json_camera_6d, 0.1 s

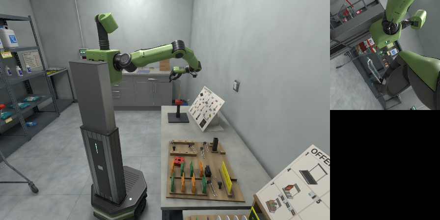R 53 -257 1353, -54 53 66, -84 -33 -42, 6, tips 16 31 124, 16 59 126, 7 45 63, -10 43 56. Base. Camera 1579, 1 -91 -42
{"arm": {"position": [0.053, -0.257, 1.353], "rotation": [0.008, 0.781, -0.624, -0.842, -0.331, -0.425], "gripper": 0.006, "thumb": [0.016, 0.031, 0.124], "index": [0.016, 0.059, 0.126], "middle": [0.007, 0.045, 0.063], "ring": [-0.010, 0.043, 0.056]}, "base": [0.000, 0.000, 0.000]}

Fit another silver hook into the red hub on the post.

{"arm": {"position": [0.024, -0.218, 1.347], "rotation": [-0.016, 0.777, -0.629, -0.777, -0.406, -0.481], "gripper": 0.000, "thumb": [0.016, 0.046, 0.119], "index": [0.018, 0.044, 0.121], "middle": [0.007, 0.045, 0.062], "ring": [-0.010, 0.043, 0.056]}, "base": [0.000, 0.000, 0.000]}
